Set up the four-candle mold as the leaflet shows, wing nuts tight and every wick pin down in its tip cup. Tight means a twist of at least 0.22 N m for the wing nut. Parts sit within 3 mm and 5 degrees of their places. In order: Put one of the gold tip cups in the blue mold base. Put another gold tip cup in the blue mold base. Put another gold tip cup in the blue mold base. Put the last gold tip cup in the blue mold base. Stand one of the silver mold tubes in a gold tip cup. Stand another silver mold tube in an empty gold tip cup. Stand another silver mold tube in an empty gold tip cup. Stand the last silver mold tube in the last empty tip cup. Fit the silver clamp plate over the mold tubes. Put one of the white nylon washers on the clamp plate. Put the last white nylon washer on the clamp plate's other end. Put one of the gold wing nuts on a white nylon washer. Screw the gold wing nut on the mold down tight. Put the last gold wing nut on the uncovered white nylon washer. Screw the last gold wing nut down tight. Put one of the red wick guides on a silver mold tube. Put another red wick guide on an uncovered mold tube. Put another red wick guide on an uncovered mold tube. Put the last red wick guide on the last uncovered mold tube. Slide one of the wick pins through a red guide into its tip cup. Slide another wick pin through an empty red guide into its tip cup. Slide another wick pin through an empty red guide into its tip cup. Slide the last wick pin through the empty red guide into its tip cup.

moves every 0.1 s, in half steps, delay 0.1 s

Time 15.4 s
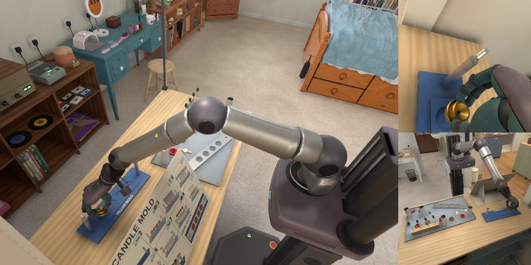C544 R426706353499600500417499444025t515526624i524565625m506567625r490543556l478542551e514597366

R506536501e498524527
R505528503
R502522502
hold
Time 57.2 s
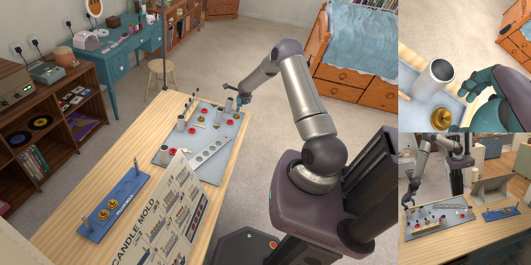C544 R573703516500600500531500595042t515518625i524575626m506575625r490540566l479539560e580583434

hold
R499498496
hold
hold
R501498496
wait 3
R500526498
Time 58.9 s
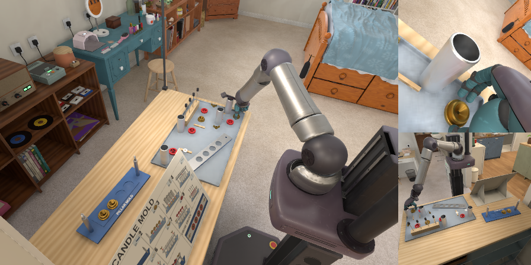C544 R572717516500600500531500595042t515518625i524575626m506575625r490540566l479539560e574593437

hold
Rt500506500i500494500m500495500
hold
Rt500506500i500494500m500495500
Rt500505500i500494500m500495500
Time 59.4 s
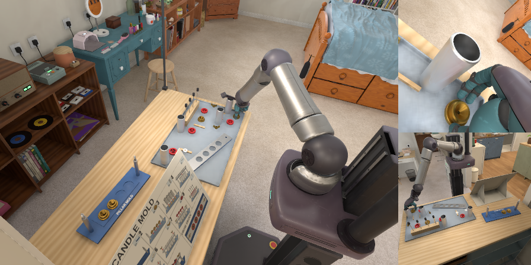C544 R572717516500600500531500595034t515522625i524571626m506571625r490540566l479539560e575594437

Rt500505500i500494500m500495500
Rt500499500i500494500m501500500
Rt500504499i499498499m500499499
Rt500509498i499497499m500497499r500500498l500500498
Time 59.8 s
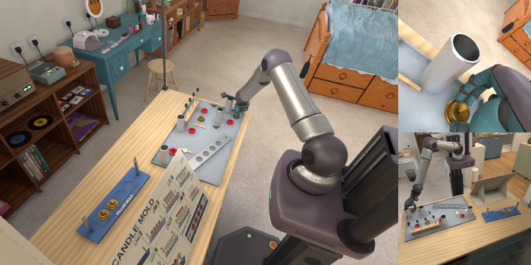C544 R572717516500600500531500595029t515523625i525565626m506569625r490540566l479539560e575594437

Rt501513497i499496498m500495498r500500497l500500497
Rt501510498i499497499m500496499l501500497
Ri499496499m500495499r500500497l501501497
Rr500500497
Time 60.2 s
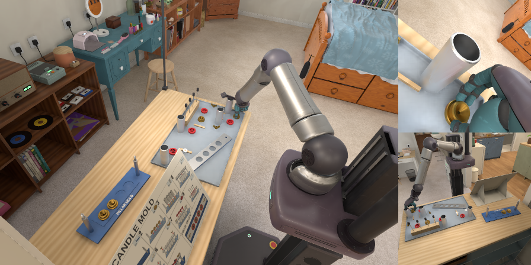C544 R572717516500600500531500595027t515525624i524566625m506569625r490540563l479539557e575594437

Ri499495499l500500498
Rt501510498m500494498r500500497l500500498
Rl500500498
Rr500501497l500501498
R501496496t501511498l500501498
R502484498r500501498l500501498
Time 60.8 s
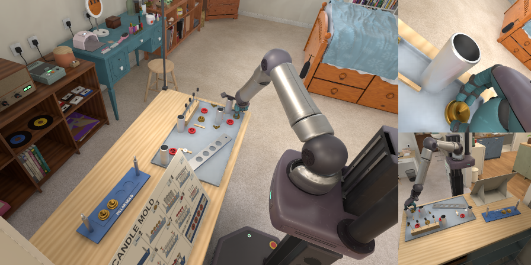C544 R572717516500600500531500595027t515525624i524566625m506569625r490540559l479540553e575594437

R502470498r500501498
R502470498l500501499
hold
Rt501511497i499494498r500502499
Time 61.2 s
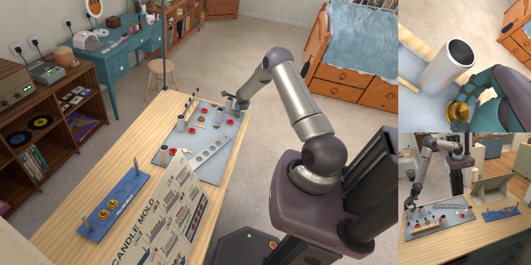C544 R572714516500600500531500595026t515526625i524566626m506568625r490541556l478541551e575591437

Rm500494498
hold
hold
R500464498
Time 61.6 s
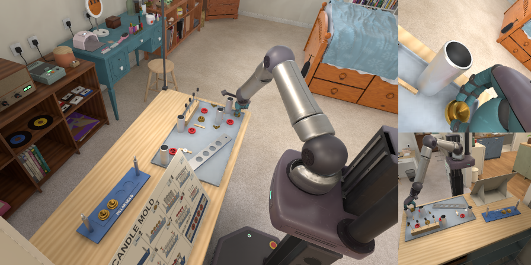C544 R572713516500600500531500595025t515526624i524566625m507568625r490543556l478542551e576590437

R499430496
R495392493500498500500
R487378482500496500500
R465382459500494500500e523406452
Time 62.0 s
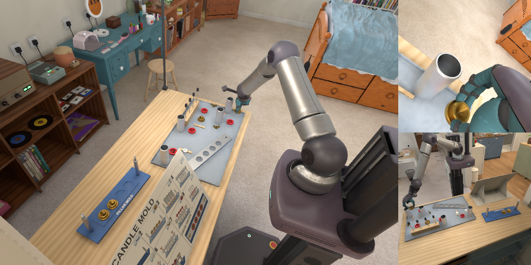C544 R572704515500600500531500595025t515526624i524565625m507568625r490543556l478542551e578583434

R441398436500492500500
R422422415498492500500
R410438405498492500500
R407450399498492500500
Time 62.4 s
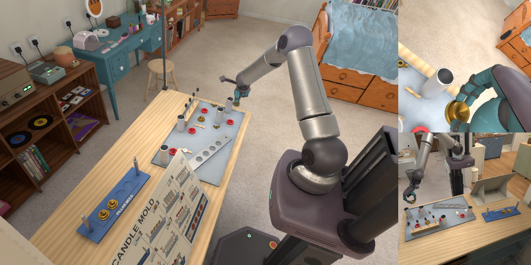C544 R564687507500600500527500596025t515526624i524565625m507568625r490543556l478542551e579568425

R405456398500494500500e460450437
R405458398500494500500
R405460398500492500500
R405460398500492500500
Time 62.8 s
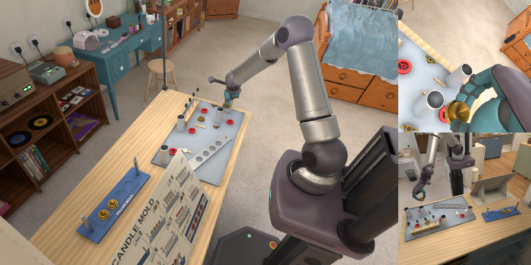C544 R548679491500600500524500597025t515526624i524565625m507568625r490543556l478542551e572559414

R405460396500492500500
R405460396500494500500e480470449
R405460398498492500500
R405464398498494500500
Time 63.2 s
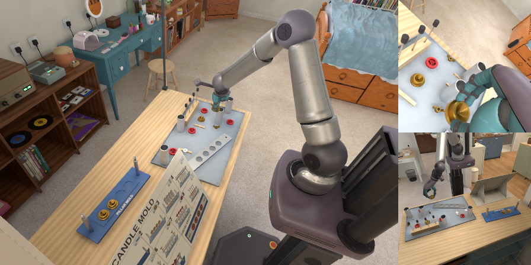C544 R529672472500600501519499598025t515526624i524565625m507568625r490543556l478542551e566552402

R403466398498492500500
R403474396500492500500
R402480394500492500500e468498467
R402488394500492500500
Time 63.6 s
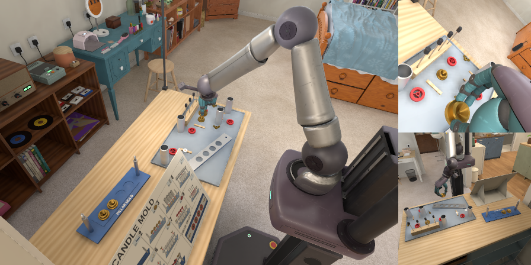C544 R515668457500600500515500599025t515526624i524565625m507568625r490543556l478542551e563550397

R400494394500492500500
R401502396500492500500
R401510396498494500500
R403518396498492500500e438532481
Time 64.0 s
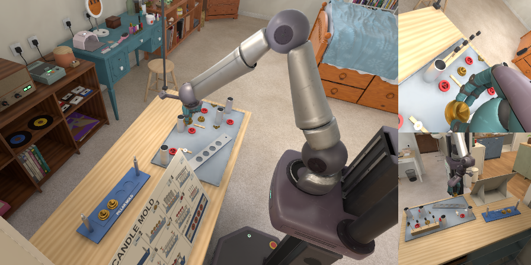C544 R498667440500600500511500599025t515526624i524565625m507568625r490543556l478542551e556551392

R403524396498492500500e434540482
R405528398500492500500e432546478
R405530398500492500500e429550473
R405532398500492502500e428554469
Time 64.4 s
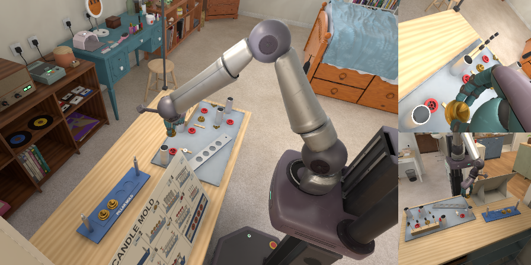C544 R481670422501600500507500600025t515526624i524565625m507568625r490543556l478542551e546557388

R405532398500492502500e428558465
R405532398e429562461
R405532400500494500500e428568457
R405534400500492500500e432574454
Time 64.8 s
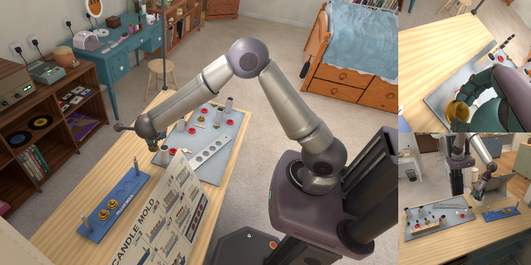C544 R463677403500600500502500600025t515526624i524565625m507568625r490543556l478542551e531569381

R405536400500492500500e436580451
R410546403500492502500
R415560408500492502500t500511497i500495499m499494498
R427582422500492502500
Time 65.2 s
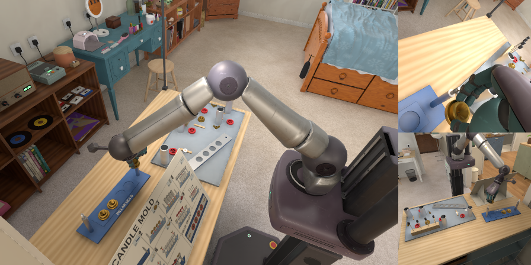C544 R447683387501600500498500600025t515526624i524565625m507568625r490543556l478542551e520583372

R441600436498492502500
R463604459
R480594477498496502500
R493564491500496502500
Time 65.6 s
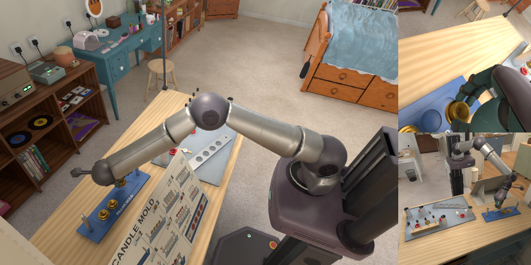C544 R438698377501600500494500600025t515526624i525565625m506568625r490543556l478542551e514596366

hold
hold
hold
hold
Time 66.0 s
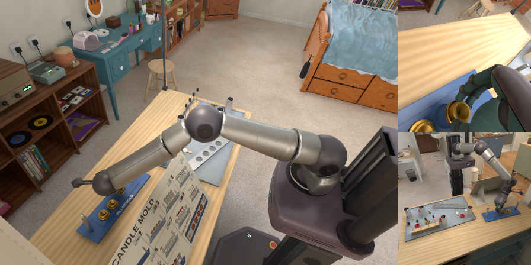C544 R436706376500600500492500600025t515526624i525565625m506568625r490543556l478542551e512603364

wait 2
R505498503
hold
R505496505
R503496504
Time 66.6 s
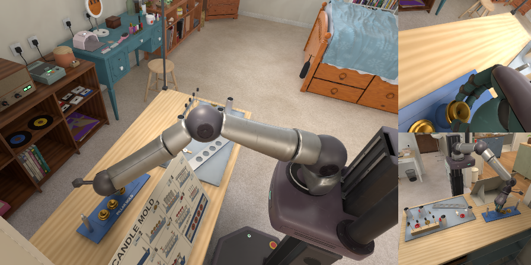C544 R437706376500600500492500600025t515526624i525565625m506568625r490543556l478542551e512603364

hold
hold
hold
R500516498506502497500e493536491
R497532496511502494500
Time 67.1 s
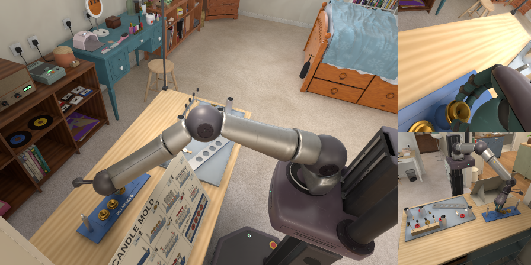C544 R436706376500600500492500600025t515526624i525565625m506568625r490543556l478542551e512603364

R497542496512500496500
R500538498
R502528502
R504520501
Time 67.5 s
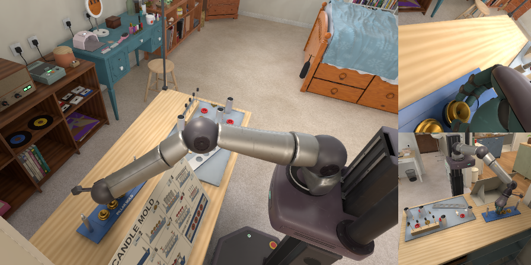C544 R436713376502600506493494600025t515526624i525565625m506568625r490543556l478542551e511611361

R502512502500500500500
hold
hold
hold
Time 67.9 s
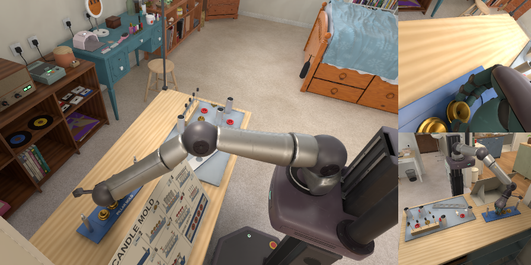C544 R436715376502600506493494600025t515526624i525565625m506568625r490543556l478542551e511614360

Rt501508498i499496499m500495498
Rt500503500i500499500m500498500
Rt500499500i500501500m500501500
Rt500497500i500503500m500503500
Rt500495500i500505500m500505500
hold
Rt500498500i500505500r500498502l500499502
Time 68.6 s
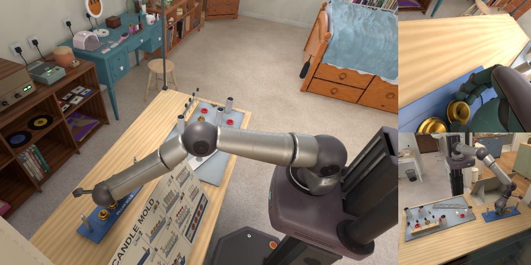C544 R436715376502600506493494600033t515522624i525569625m506572625r490543556l478542551e511614360

Rt500499500r500499503l501498503
Ri499502500r500498507l501498506
Rm501500500l500499504
Rr500499503l500500502
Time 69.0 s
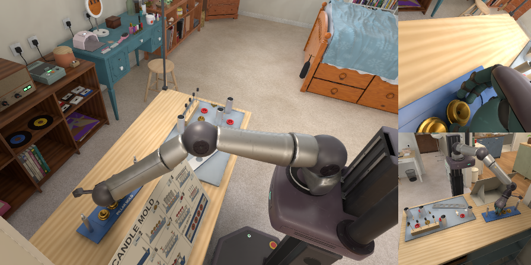C544 R436715376502600506493494600037t515521624i524573625m506573625r490541561l479539556e511614360

Rr500500502l500500502
Rr500500502
hold
Rr500500502l501500502
R504480501t500498500i500502500m500502500
R504450501500504500500
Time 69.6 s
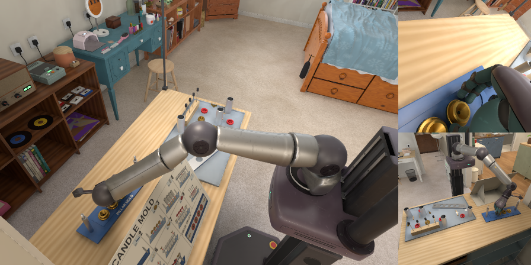C544 R436715376502600506493494600038t515520624i524573625m507573625r490540565l479539559e511613361

R502412502500508500500
R502382502498512500500e512428512
R510368513498514500500e517416520
R523366533498520500500e523410531
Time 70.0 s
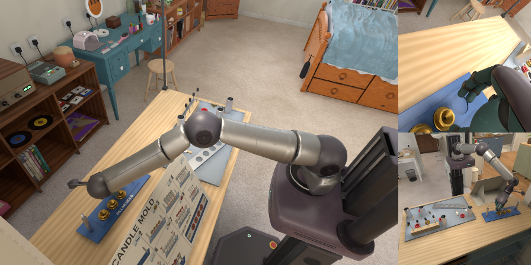C544 R436698376502600505498495600041t515519624i524575625m507575625r490540566l479539560e513602362

R542382560500524500500e529412542
R558404584498526500500
R569430605498526500500
R577448615498526500500
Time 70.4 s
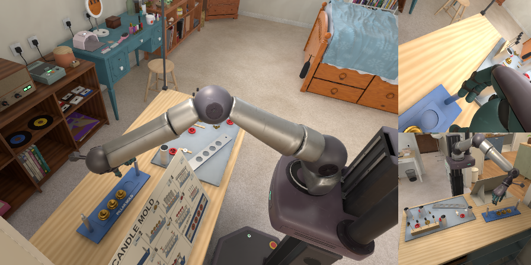C544 R442682386502600504510496599041t515519624i524575625m507575625r490540566l479539560e516590368

R580462619500526500500
R582468621500526500500e543452566
R582470623498526500500
R582472623498526500500
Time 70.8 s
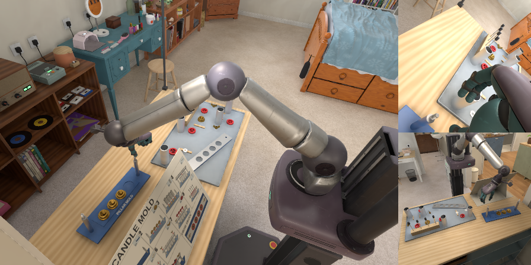C544 R455676405502600503525496597041t515519624i524575625m507575625r490540566l479539560e524579378

R582476623498526500500
R584482622500526500500
R582490623500526500500e539484557
R584498624500526500500e538492559
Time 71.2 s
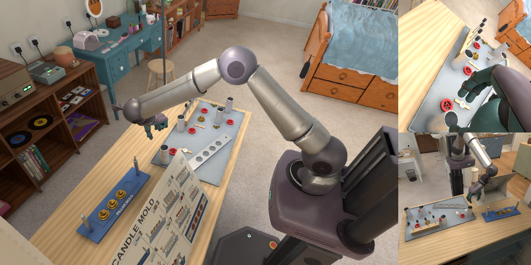C544 R470672428503600502541497591041t515519624i524575625m507575625r490540566l479539560e533572390

R582508623498526500500e534502561
R582518623498526500500e529510558
R581528619500524502500e525518557
R581538619500524502500e521528557
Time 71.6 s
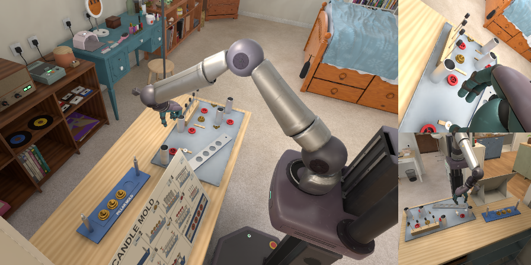C544 R481674446502600501552498585041t515519624i524575625m507575625r490540566l479539560e537572398

R579546615500524502500e517538558
R577552613500524502500e516546560
R576556611500524500500e516554560
R574558612500524502500e516562562
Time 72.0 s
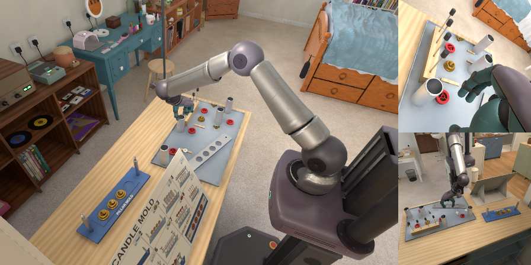C544 R494682465502600500564499577041t515519624i524575625m507575625r490540566l479539560e541577407

R576560611500524502500
R576560611500524502500
R576560610500522502500
R574560610500522502500
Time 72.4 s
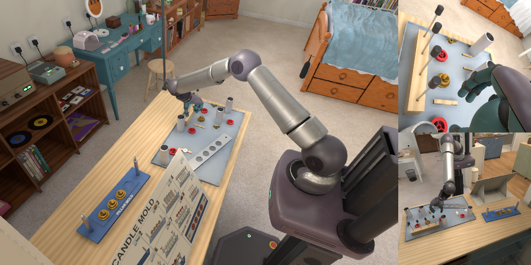C544 R506692484501600500574499568041t515519624i524575625m507575625r490540566l479539560e543587417

R571556602500522502500
R563550591500520502500
R549536565502514500500
R528520538502508500500
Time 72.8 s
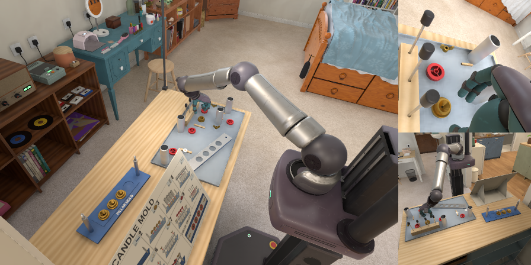C544 R517701501500600499581500558041t515519624i524575625m507575625r490540566l479539560e547602426

hold
hold
R502500498
Re507504505
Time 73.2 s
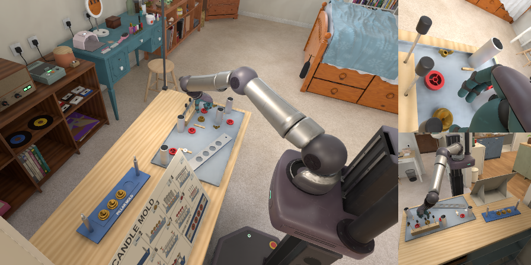C544 R520703505500600500583500556041t515519624i524575625m507575625r490540566l479539560e548608428

hold
hold
hold
hold
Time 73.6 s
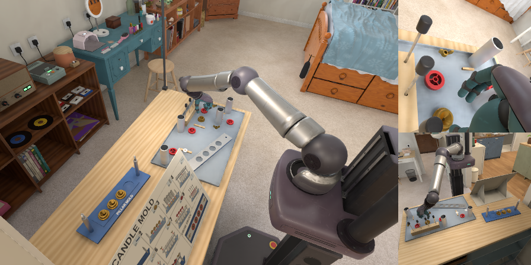C544 R520703505500600500583500556041t515519624i524575625m507575625r490540566l479539560e549608429

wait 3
R501496496
hold
R499498496
hold
hold
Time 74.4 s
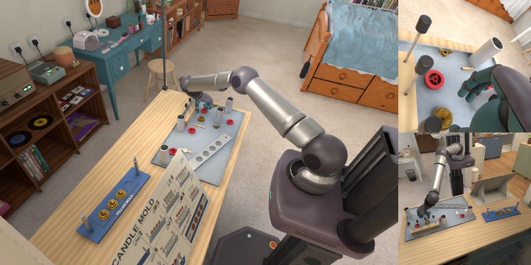C544 R519703504500600500583500556041t515519624i524575625m507575625r490540566l479539560e549608429

R502498498
R502502498
R503526495
R503554495
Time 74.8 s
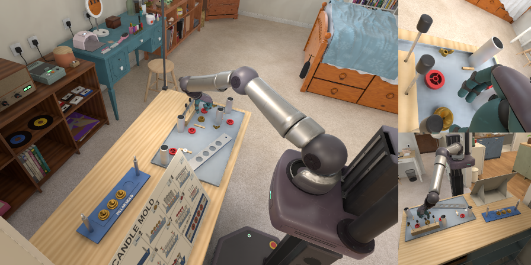C544 R519704504500600500583500556041t515519624i524575625m507575625r490540566l479539560e549609429

R503572495
R504572497
R504550497
hold
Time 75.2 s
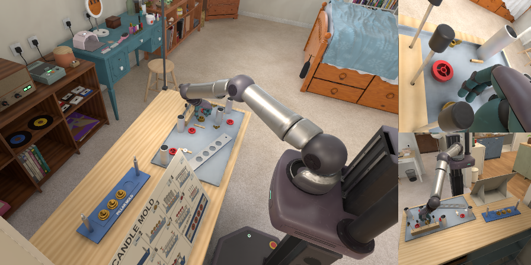C544 R520715504501600500583500556041t515519624i524575625m507575625r490540566l479539560e548616429

hold
hold
hold
Rt500505500i500495500m500495500
hold
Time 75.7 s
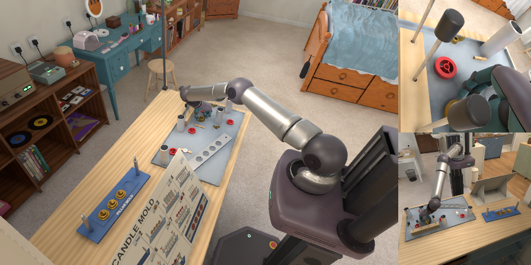C544 R520717504500600500583500556041t515519624i524575625m507575625r490540566l479539560e547619429

Rt500505500i500495500m500495500
Rt500504500i500495500m500495500
Rt500499500i500495500m500495500
R502498498i500494500m500495500
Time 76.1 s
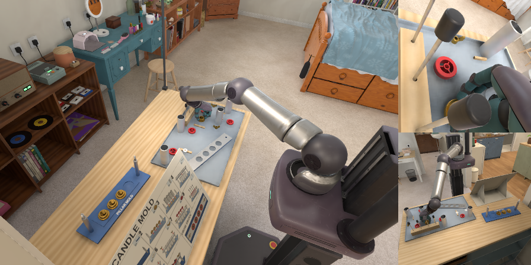C544 R520717504500600500583500556029t515524624i524568626m507569626r490540566l479539560e547619429

Ri500494500m500500499
Ri500494500
Rt501504499i500498499m500498499
Rt501509498i499497498m500494499r500500499l500500499
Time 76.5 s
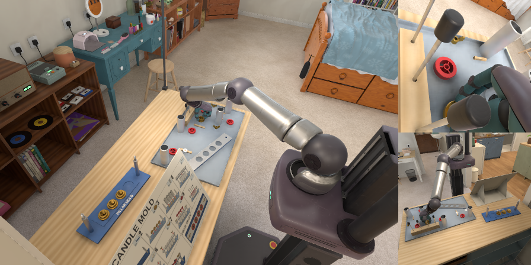C544 R520717504500600500583500556030t514521624i524563626m507568625r490540566l479539560e547619429

Rt501514498i499496498m499492499r500500497l500500497
Rt501513498i499495499
Rt501508499i499496499m500495499r500500497l501500497
Rt501509498i499495499m500495498r499500497l501501498
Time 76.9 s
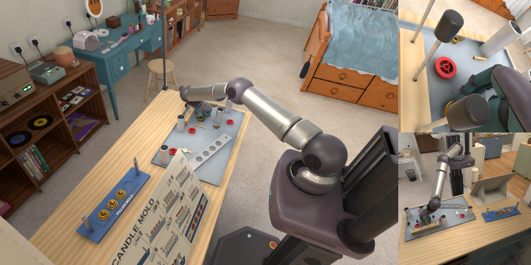C544 R520717504501600500583500556026t515523624i524564626m506565626r491540563l479539557e547619429

Rt501510498m500494498l501501498
Rt501512497i499494498r500500497l500500498
Rt501511498i499495498l500500498
Rt501512498m500494498r500501497l500500498
Rl500501498
R498488490500498502500l500501498
R492468475500496502500r500501498
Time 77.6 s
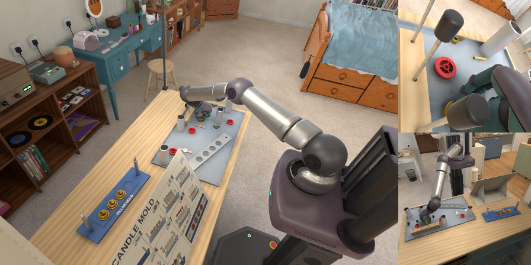C544 R520717504501600500583500556026t515523624i524564625m506565625r490541558l479540553e547619429

R481452446500490500500t501509498m500495498l500501499
R470444414500484500500t501510498i499493499r500501499
R462448389500480500500t501511498r499501499e480388461
R458450375500478500500e480392450
